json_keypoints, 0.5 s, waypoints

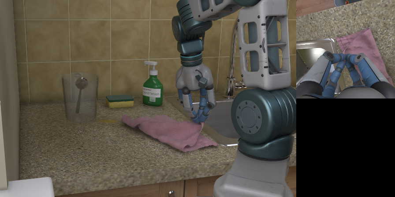R 90 -464 991, -18 -10 -98, 79 -61 -8, 4, tips 0 -13 158, 10 0 159, 0 10 159, -13 0 159. Camera 263 616 1355, -2 -96 -28, -100 2 3
{"arm": {"points": [111.8, -451.8, 1108.9, 81.0, -456.9, 992.4, 99.5, -471.2, 990.5], "thumb": [0.0, -12.6, 158.4], "index": [9.7, 0.0, 159.3], "middle": [0.0, 10.0, 159.4], "ring": [-12.7, 0.0, 158.8]}}

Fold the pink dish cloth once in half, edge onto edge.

{"arm": {"points": [110.8, -450.7, 1108.9, 81.4, -456.6, 992.3, 97.0, -468.9, 990.6], "thumb": [0.0, -4.6, 154.4], "index": [-3.6, 0.0, 151.5], "middle": [0.0, -4.5, 151.8], "ring": [1.2, 0.0, 151.8]}}
